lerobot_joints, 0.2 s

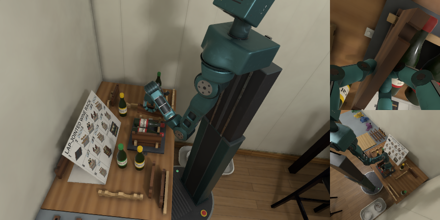R joints 68 4 124 -35 -100 -133, 147 -335 153, 2 -5 -100, 63 78 -3, 6, tips 0 -21 153, 5 3 151, -6 3 149. Torso joints 773. Base. Camera 568 420 1026, -40 -58 -71, -87 49 10
{"j1.pos": 68.3, "j2.pos": 4.2, "j3.pos": 123.5, "j4.pos": -34.8, "j5.pos": -100.0, "j6.pos": -133.4, "grip.pos": 4, "thumb_x.pos": 0.0, "thumb_y.pos": -21.0, "thumb_z.pos": 152.6, "index_x.pos": 5.0, "index_y.pos": 2.9, "index_z.pos": 151.2, "middle_x.pos": -5.6, "middle_y.pos": 3.2, "middle_z.pos": 148.7, "t1.pos": 772.9, "forward.pos": 0.0, "left.pos": 0.0, "turn_left.pos": 0.0}

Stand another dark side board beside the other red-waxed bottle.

{"j1.pos": 67.0, "j2.pos": 3.0, "j3.pos": 121.9, "j4.pos": -34.4, "j5.pos": -97.1, "j6.pos": -135.8, "grip.pos": 24, "thumb_x.pos": 0.0, "thumb_y.pos": 14.0, "thumb_z.pos": 130.6, "index_x.pos": -29.9, "index_y.pos": -17.0, "index_z.pos": 115.2, "middle_x.pos": 25.2, "middle_y.pos": -14.7, "middle_z.pos": 118.3, "t1.pos": 772.9, "forward.pos": 0.2, "left.pos": 0.0, "turn_left.pos": 0.0}
